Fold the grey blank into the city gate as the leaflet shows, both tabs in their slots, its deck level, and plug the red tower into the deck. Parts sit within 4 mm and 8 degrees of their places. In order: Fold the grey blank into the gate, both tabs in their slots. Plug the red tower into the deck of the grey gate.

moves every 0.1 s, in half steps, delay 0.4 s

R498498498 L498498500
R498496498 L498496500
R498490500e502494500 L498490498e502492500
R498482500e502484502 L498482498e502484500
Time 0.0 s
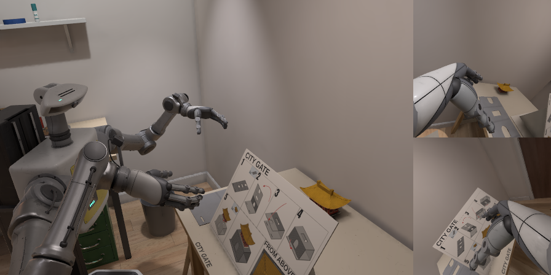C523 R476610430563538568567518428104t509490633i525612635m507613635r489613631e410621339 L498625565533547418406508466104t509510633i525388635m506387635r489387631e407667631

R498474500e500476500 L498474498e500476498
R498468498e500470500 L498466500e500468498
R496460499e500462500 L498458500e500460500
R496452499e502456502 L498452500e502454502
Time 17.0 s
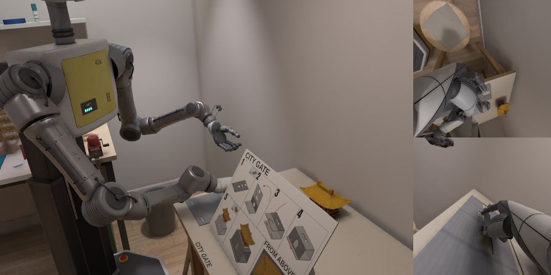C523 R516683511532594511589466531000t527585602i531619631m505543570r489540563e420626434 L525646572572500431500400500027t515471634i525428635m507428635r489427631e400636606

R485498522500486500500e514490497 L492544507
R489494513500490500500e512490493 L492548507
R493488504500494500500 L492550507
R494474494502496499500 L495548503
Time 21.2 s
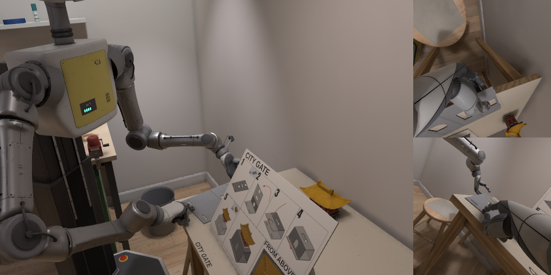C523 R464685481525594524568466564000t527585602i532626628m505543570r489540563e383616391 L537678552572500431500400500027t515471634i525428635m507428635r489427631e412641591

Ri499482506
Ri499481506
R497512499i499481506 Lt503483499i501508500m500508501
Ri499481507 Lt505472494i499517495
Ri499480507 Lt505472492i499516495m500509501
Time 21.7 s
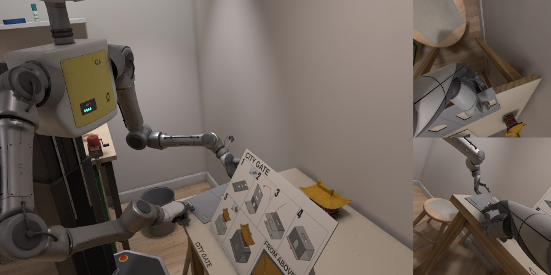C523 R464685481524594524569466564000t527585602i532624628m505543570r489540563e383616391 L537679553572500431500400500027t515471634i525428635m507428635r489427631e412641591

Ri499482506 Lt504481492i498516493m500507499
Ri499479506 Lt506474486i498516493m500507499
Lt507467480m500510497
Ri499478507 Li496515493m499513496
Lm499513495
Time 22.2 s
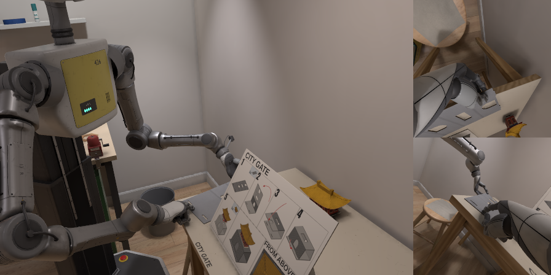C523 R465685481524594524569466564000t527585602i532623629m505543570r489540563e383616391 L537679553572500431500400500000t518452632i525438634m507436637r489427631e412641591

Ri499477507 Lt507469481
Ri498476507 Li498517492
hold
Ri498475507
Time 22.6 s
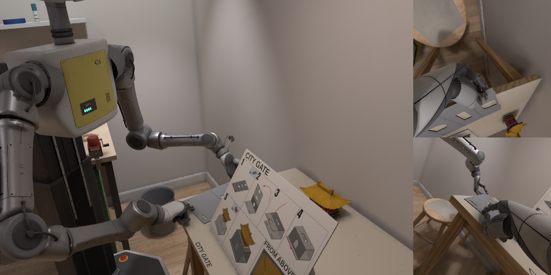C523 R465685481524594524569466564000t527585602i532623629m505543570r489540563e383616391 L537679553572500431500400500000t519450631i525437634m507437638r489427631e412641591

hold
Ri498474506
L500496500501500497500
Ri498474506 L500492500502500495500
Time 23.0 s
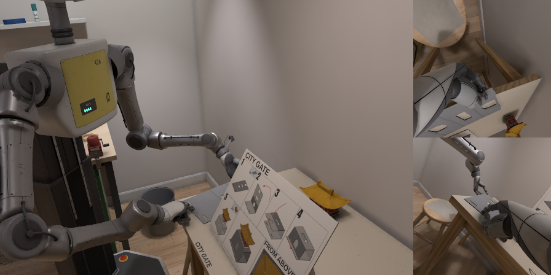C523 R465685481524594524569465564000t527585602i532622630m505543570r489540563e383616391 L537679553572500431500400500000t519450631i527438634m507437638r489427631e412641591

Ri498473506 L500484500505500488500
L498474501511500483500e484500500
Ri498473506 L497464499516498475500e477498513
Ri498472506 L495452498520498466500e470498508
L491446496523500460500
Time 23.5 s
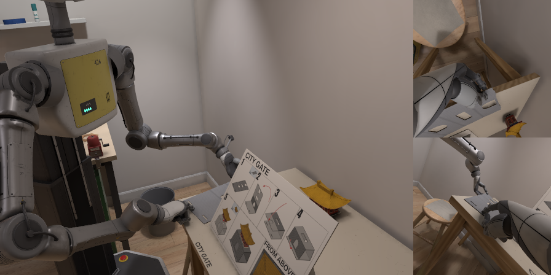C523 R465685481525594524569465564000t527585602i531621630m505543570r489540563e383616391 L537677553572499431496400498000t519450631i526438634m507437638r489427631e411641591

L487440493525500454500
Ri498471506 L483438489527500453500
L479440487527500453500
Ri497471506 L473442485527500453500
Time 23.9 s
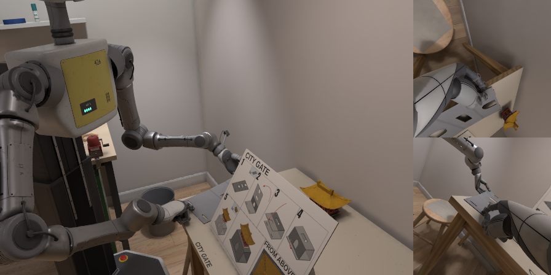C523 R465684481525594525569465564000t527585602i531620630m505543570r489540563e383616391 L536668552571493430475405483000t519451631i527437634m507438637r489427631e405641591

L470444482527500451500
Ri497471506 L466448480527500451500
Ri497470506 L462448477526500451500
L459450475527500453500
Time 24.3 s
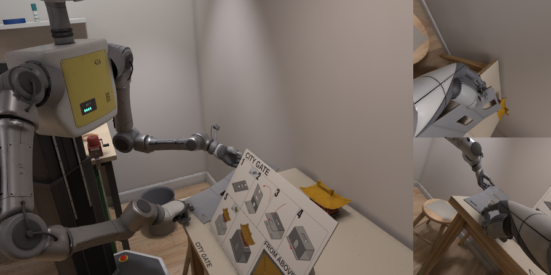C523 R465684481525594525568465564000t527585602i532620630m505543570r489540563e383616391 L532655550567485428446423466000t519450631i527437634m507438637r489427631e396641585

L455454472527502453500
Ri497470507 L451458470527502453500
L449462469528500452500
L445464467527500451500
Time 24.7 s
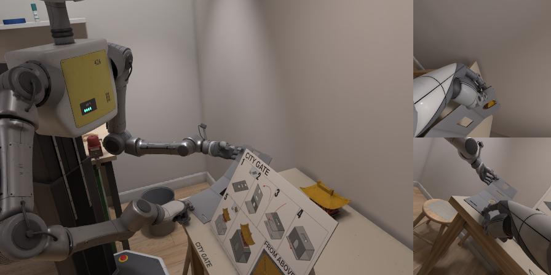C523 R465684481525594525568465564000t527585602i531620630m505543570r489540563e383616391 L524644545561478424425454453000t519450631i527437634m507438637r489427631e387641580

L444470465527502451500
L441476464528502452500
L441482464527502453500
L440484462527502453500
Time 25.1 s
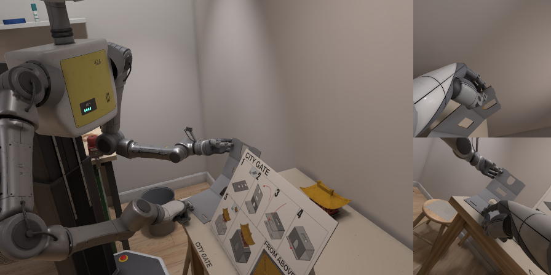C523 R465684481525594525568465564000t527585602i531620631m505543570r489540563e383616391 L513635539553475419416492447000t519450631i527436634m507438637r489427631e380639577

Ri498471506 L438490463528504452500
L438496461528504452500
L438504461528502452500e508500535
L438510461528502452500e516500553
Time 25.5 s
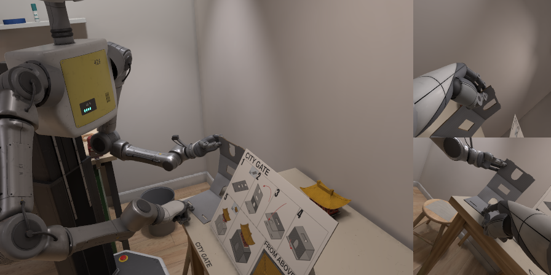C523 R465684481525594525568465564000t527585602i531620631m505543570r489540563e383616391 L501631531545476414419531449000t519450631i527436634m507439637r489427631e376638577

Ri497470505 L438514463528502452500e524500560
L440520462528504452500e530498559
L443526463528504452500e537498559
L445532467531502453500e540498551
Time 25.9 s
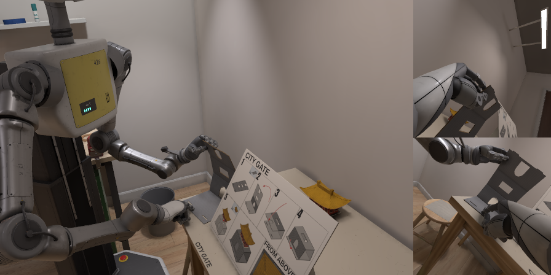C523 R465684481525594525568465564000t527585602i531620631m505543570r489540563e383616391 L486631521537481409438569461000t519450631i526436634m507439637r489427631e376637583

L449536469531502453500
L457538471531502453500
L467538477530502451500
L478536485531502453500
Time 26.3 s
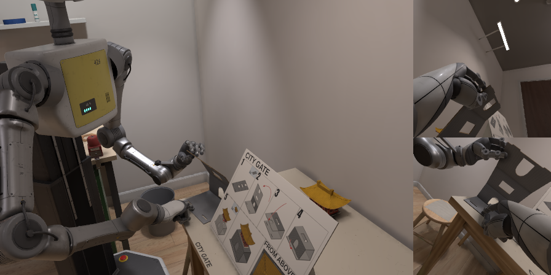C523 R465684482525594525568465564000t527585602i531618631m505543570r489540563e383616391 L473637514531489406466591478000t519450631i526436634m507439637r489427631e382637593

L485532490531502453500
L493528495531502453500
L501526497529502454500
Ri498471506 L505524502529502454500
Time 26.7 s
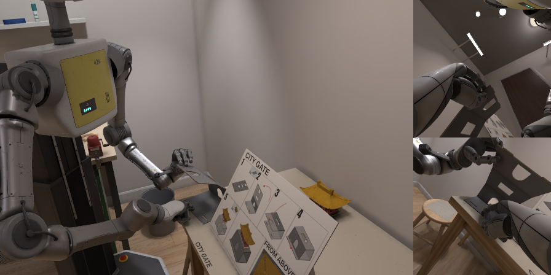C523 R465684482525594525568465564000t527585602i531618631m505543570r489540563e383616391 L467645510529499404498600498000t519451631i526435634m507439637r489427631e388637596

L506524503531500453500
L508524502531500453500
L509524504531500453500
L509522504531500453500
